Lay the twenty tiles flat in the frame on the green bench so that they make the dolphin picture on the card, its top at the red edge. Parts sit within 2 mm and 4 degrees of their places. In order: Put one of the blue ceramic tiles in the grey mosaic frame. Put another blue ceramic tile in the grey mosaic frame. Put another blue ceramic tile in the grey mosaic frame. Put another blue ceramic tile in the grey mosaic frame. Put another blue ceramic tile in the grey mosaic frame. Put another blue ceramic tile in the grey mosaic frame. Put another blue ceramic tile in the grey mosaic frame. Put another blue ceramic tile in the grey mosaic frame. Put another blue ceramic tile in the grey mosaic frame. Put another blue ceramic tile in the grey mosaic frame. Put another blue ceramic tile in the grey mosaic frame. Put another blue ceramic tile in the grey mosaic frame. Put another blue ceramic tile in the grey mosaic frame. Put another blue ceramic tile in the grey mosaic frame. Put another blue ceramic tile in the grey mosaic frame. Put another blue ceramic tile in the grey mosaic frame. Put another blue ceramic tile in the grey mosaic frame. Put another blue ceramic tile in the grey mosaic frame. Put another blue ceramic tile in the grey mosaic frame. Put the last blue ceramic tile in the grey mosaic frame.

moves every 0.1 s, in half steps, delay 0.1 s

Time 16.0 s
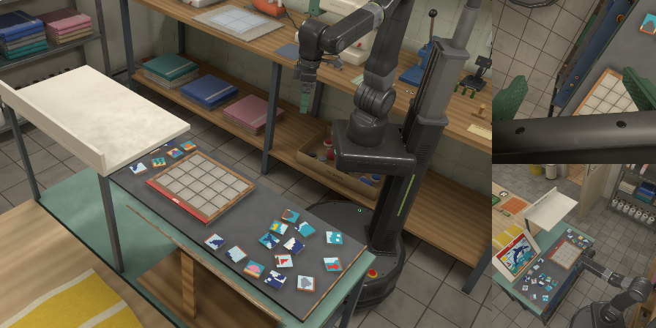C539 R557687567500600500490500400110e630600616

hold
B504501500
B514504501
R497500501 B527507503
B540511504
B549513505
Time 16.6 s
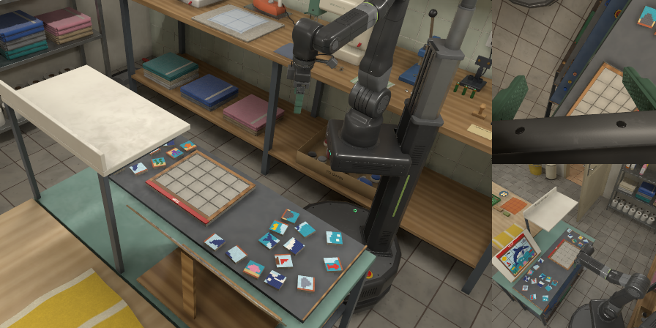C539 R550686564500600500491500400110e625600614

B555515506
B558516506
B558516505
B554514505
B546512505
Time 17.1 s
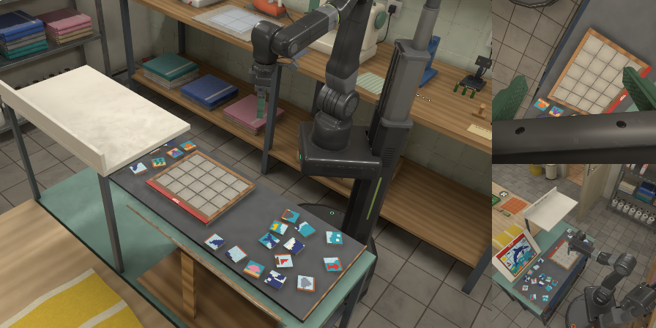C539 R520687555500600500493500400110e595600607

B536510504
B524507502
hold
hold
hold
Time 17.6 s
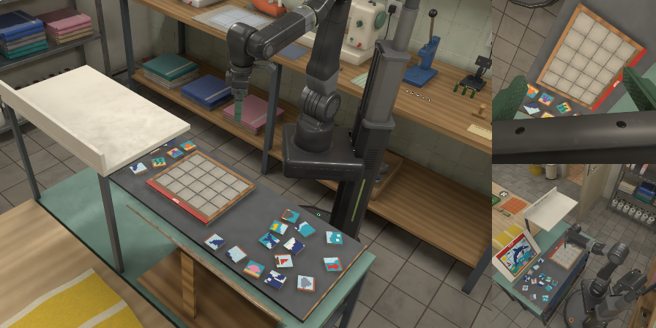C539 R506687551500600500494500400110e578600603

hold
hold
hold
hold
R511522485500490500460
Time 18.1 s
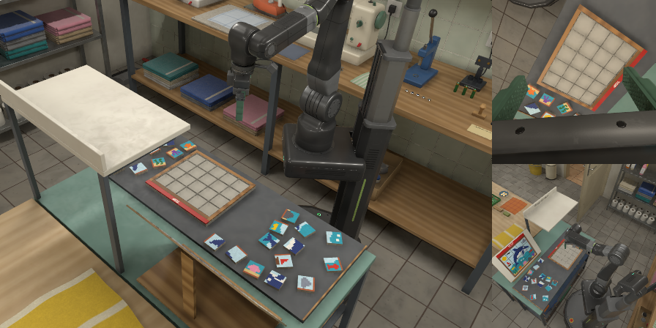C539 R507687551500600500494500400110e578600603

R524548465500478500460
R538568446500466500460
R546576432500456500500
R550580425498452499460
R550582425498452499477
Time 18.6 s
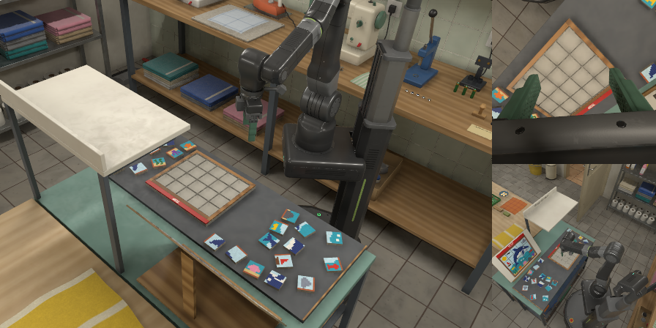C539 R515702538500600501522501403068e574600597

R551582426498452499500
R552582424498452499500
R552582424498452499500
R550582425497452501500
R550580425497452501500
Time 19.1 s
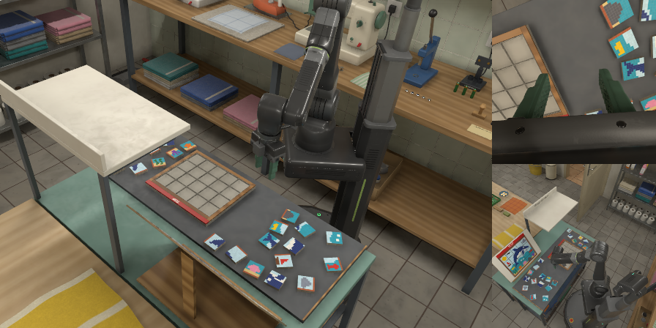C539 R528723519500600501559501419056e569604577

R550580425498452499500
R545574433498458499500
R538566446498466499500
R527556460498474499500
R518546473498482499500
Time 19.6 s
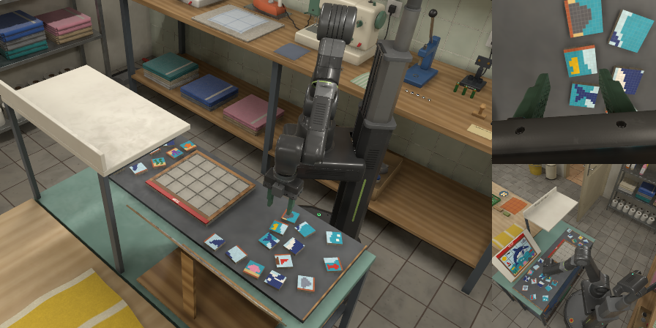C539 R541745500500600501587500451056e569614553

R509524489
R501506498
R499498502
R499500502500498500500
hold
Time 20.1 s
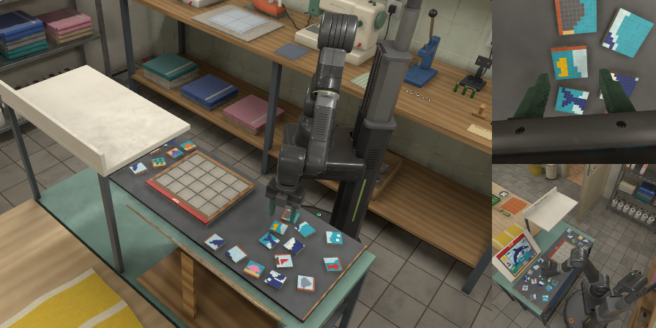C539 R543750497500600500590500456056e569618547

hold
hold
hold
R501498503
R501496503
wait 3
R494516506500502500500
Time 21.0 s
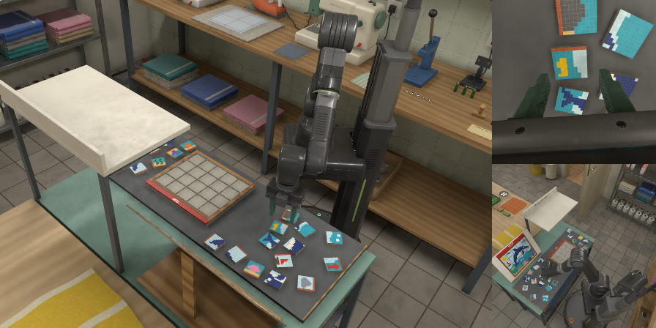C539 R543750497500600500590500457056e569618547

R492534509
R494544506
R498544503
R499534502
R499520502
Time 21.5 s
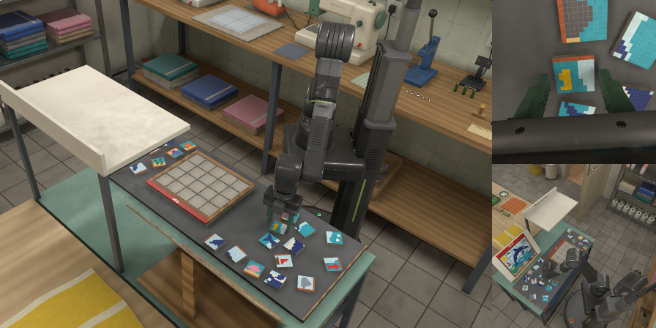C539 R542759498500600501590500456056e567622541

R501510503
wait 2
R500498500500500500460
R500498500500500500460
R499500502499500502460
hold
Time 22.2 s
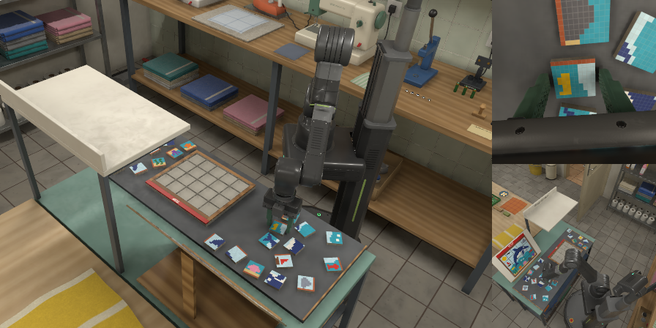C539 R542761498500600501590500456056e567624539

R499500502500500500460
R499500502500500500490
R501500503500500500490
R501500503500500500490
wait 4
R499474502
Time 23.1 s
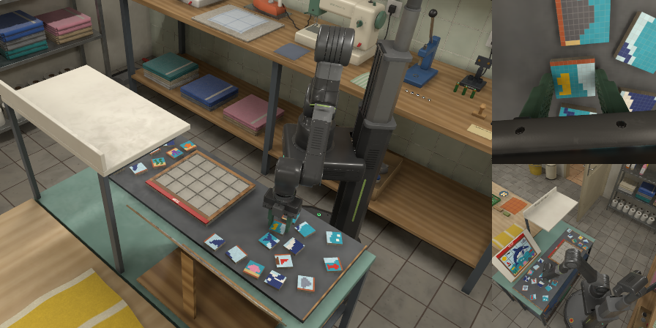C539 R542762498500600500590500456047e567624539

R498452503500504500500
R489446512500516500500
R475454523500530500500
R459468536500550500500
R448480546500566500500
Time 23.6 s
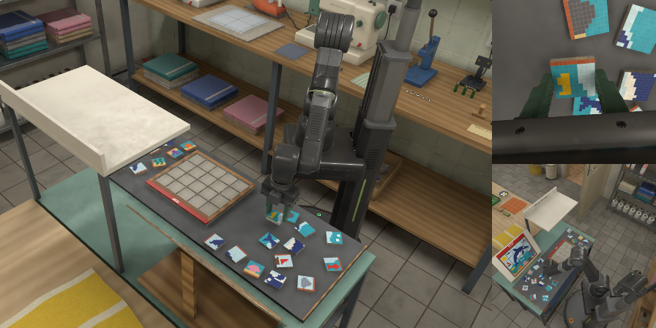C539 R538751501500600500581500442047e567618548

R444488551500572500500
R444490551500572500500
R444492551500572500500
R444494551502574501500
R445498552502574501500
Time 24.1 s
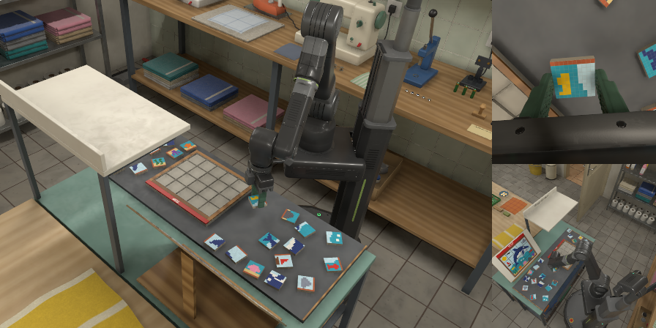C539 R524748513501600500533500406047e559615556

R445502552499572502500
R444504551499572502500
R445506552502570501500
R451510546502562501500
R460514537500552500500
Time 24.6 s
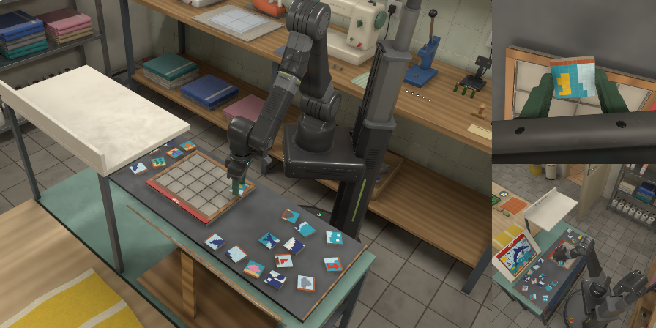C539 R508749528501600500460500409047e550614560

R471516527500540500500
R480516519499526502500
R491510511499512502500
hold
hold
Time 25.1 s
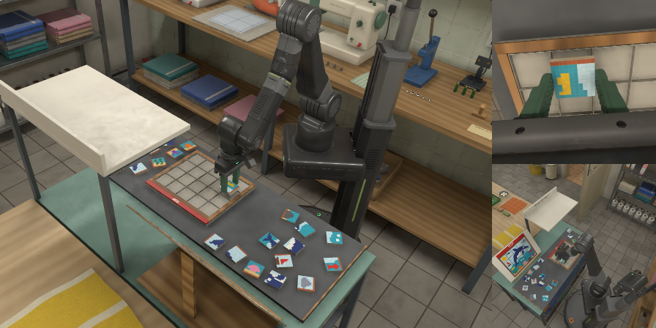C539 R501753533500600500437500423047e544617561

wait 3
R502500501
hold
R502498501
hold
hold
R502512501500502500500
R503526502
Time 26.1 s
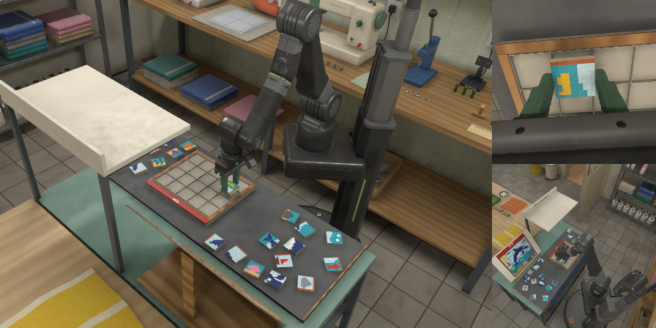C539 R502753533500600500437500422047e544617561

R502526504
R501516503
R501508503
R502504501500500500510
R502500501500500500509
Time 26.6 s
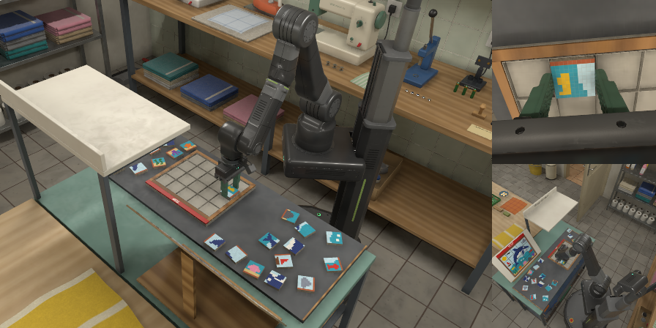C539 R502758534500600500436500423047e542619557

hold
hold
hold
hold
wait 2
R501482503
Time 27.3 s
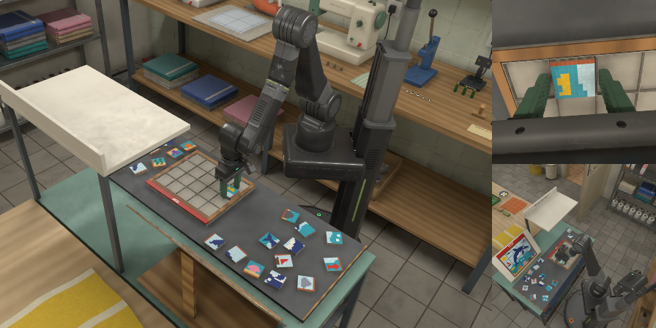C539 R502759533500600500436500423056e542620557

R497468505500498500500
R481468517500488500500
R462476531500478500500
R436482551500464500500
R418486566500452500500
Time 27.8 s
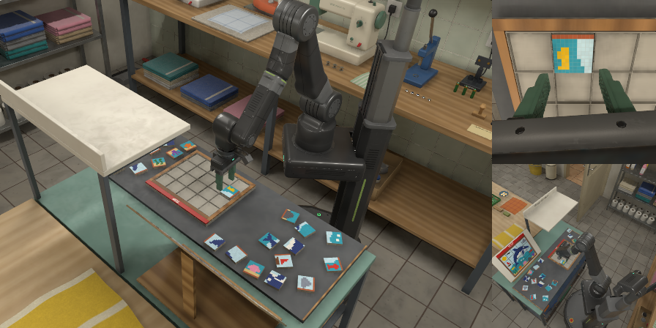C539 R496752538500600500446500416056e542617562

R410490573500448500500
R408490572502448501500
R408492572502448501500
R410496573499448502500
R410498573499448502500
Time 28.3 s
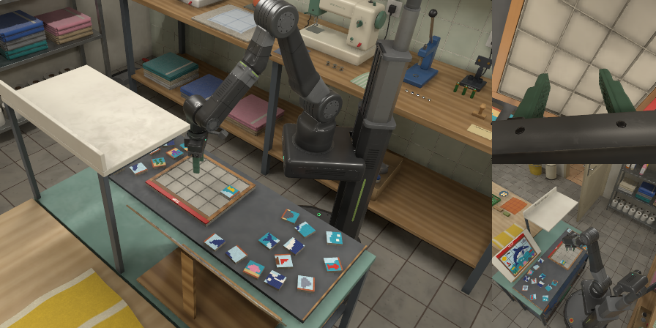C539 R471750557501600500492500400056e529619572

R410500573502446501500
R411502571502446501500
R411504571502448501500
R411506571501448503500
R414508571499448502500
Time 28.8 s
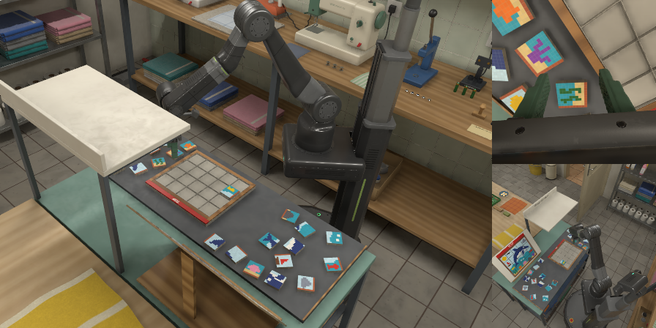C539 R446751576501600500541500409056e514627581

R423512562500454500500
R435514553502462501500
R453516538501472503500
R470518524499482502500
R486512513500490500500
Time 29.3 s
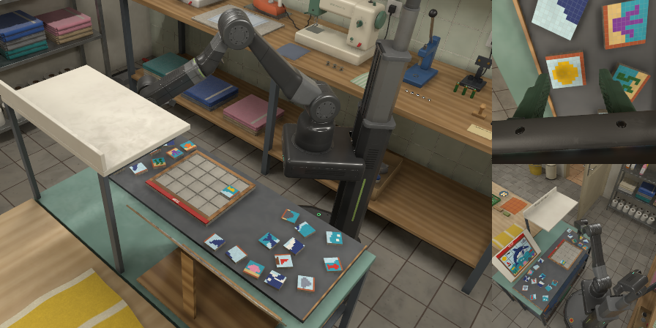C539 R428755590500600500570500429056e501637588

hold
hold
hold
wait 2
R502512501
R500526500
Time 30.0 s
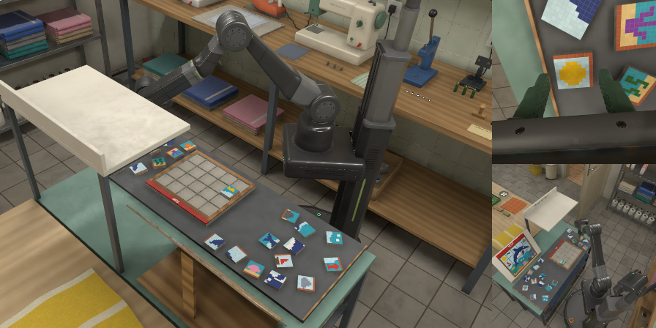C539 R427756591501600500572500431056e499639589

R500526500
R501516498
R503508499
R502504501
hold
